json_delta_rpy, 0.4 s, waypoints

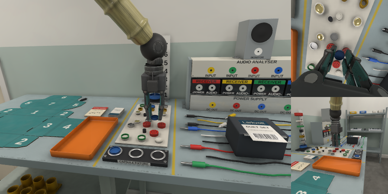R 550 -644 63, 0 -1 -100, -46 -89 1, 28. Base. Camera 5 -450 316, 91 -27 -31, -29 -96 -3

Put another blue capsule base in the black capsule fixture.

{"arm": {"position": {"x": -95.2, "y": 94.0, "z": -8.2}, "rotation": {"roll": 0.2, "pitch": 0.2, "yaw": 0.0}, "grip": 0.23}, "base": {"forward": 0.2, "left": 0.0, "turn_left": 0.0}}
